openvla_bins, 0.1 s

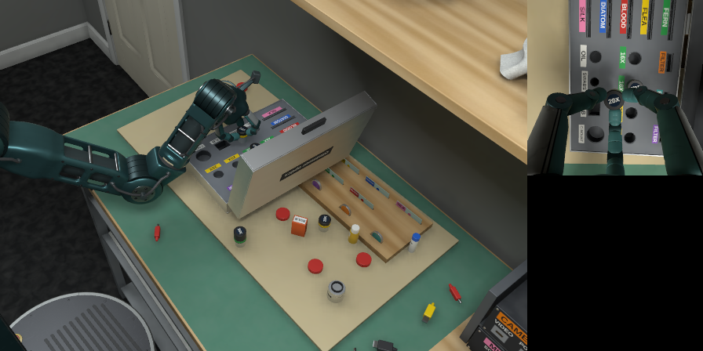R -54 -112 1337, 25 45 86, 18 85 -50, 23, tips 0 -22 152, 17 10 151, -16 9 151. Base. Camera 1900, 1 -67 -75

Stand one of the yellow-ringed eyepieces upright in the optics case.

126 138 126 125 129 130 15 128 128 128 128 128 128 128 128 128 128 128 128
